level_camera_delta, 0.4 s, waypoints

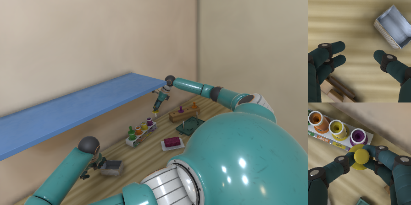R -58 568 1025, -50 86 11, 21 0 98, 7, tips 0 -12 145, 12 12 146, -12 12 146. L -352 583 535, -32 88 35, 78 3 63, 43, tips 0 30 145, 12 -30 147, -12 -29 147. Base. Camera 745, -5 45 89, 99 12 0

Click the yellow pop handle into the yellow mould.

R449500465499472499493t500510496i500492497m500492497 L500500500500500500501t500500500i500500500m500500500
